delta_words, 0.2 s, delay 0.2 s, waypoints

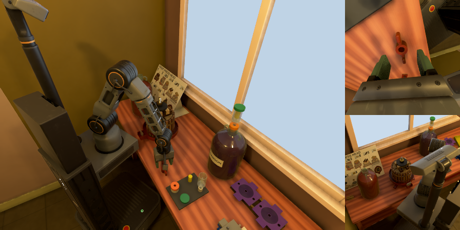R -34 800 617, -1 100 0, -96 -1 -29, 64. Base. Camera 874, 1 61 79, 100 -2 0

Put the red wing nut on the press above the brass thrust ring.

R right 2 down 30 away 1 tipaway 0 B500500500
